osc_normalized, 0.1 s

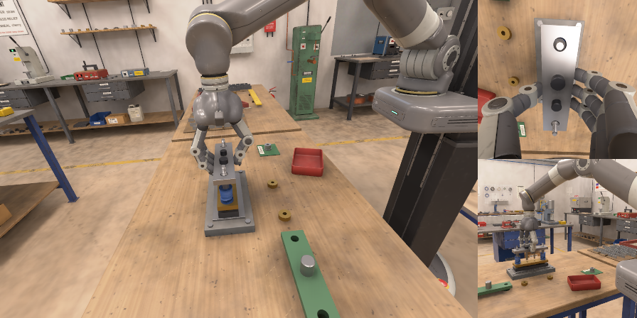R 687 315 992, 0 0 -100, 99 15 0, 44, tips 0 -35 175, 30 32 178, 0 32 178, -30 32 178. Camera 591 803 1261, 10 -87 -48, -99 -8 -7

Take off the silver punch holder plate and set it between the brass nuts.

[-0.002, 0.002, 0.111, 0.000, 0.000, 0.000, 0.62, 0.000, 0.000, 0.000, 0.000, 0.000, 0.000, 0.000, 0.000, 0.000, 0.000, 0.000, 0.000]
